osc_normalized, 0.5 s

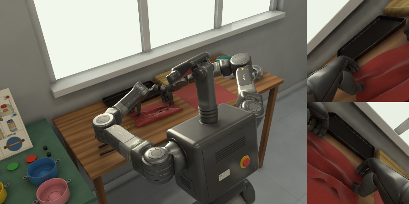R 627 -217 15, 1 0 -100, 100 0 1, 35, tips 15 22 124, 21 71 125, 4 73 125, -13 70 122, -28 71 110. L 658 -21 15, 1 0 -100, -100 1 -1, 38, tips 15 -21 124, 21 -74 125, 4 -75 125, -13 -71 122, -28 -73 109. Base. Camera -510 584 937, 71 -44 -55, -56 -83 -6

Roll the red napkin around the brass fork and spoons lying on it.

[-0.010, 0.000, 0.001, 0.000, 0.000, 0.000, 0.39, 0.006, 0.003, 0.001, 0.000, -0.007, 0.000, 0.000, 0.000, 0.000, 0.000, -0.014, 0.000, 0.000, 0.000, 0.000, -0.011, -0.001, 0.000, 0.000, 0.000, 0.000, 0.39, -0.002, -0.016, 0.001, 0.000, 0.015, 0.000, 0.000, 0.016, -0.001, 0.000, 0.017, 0.000, 0.002, 0.016, 0.000, 0.000, 0.000, 0.000]
